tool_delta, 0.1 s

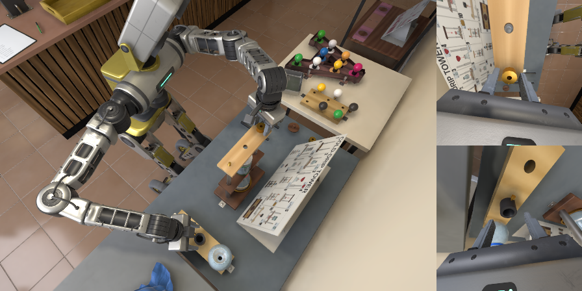R -102 902 132, 42 91 -1, 3 0 100, 63. L 127 651 436, 0 100 0, -59 0 81, 42. Base. Camera 1729, -2 87 49, 100 2 0

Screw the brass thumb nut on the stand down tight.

R500500500 L500500500500500443500
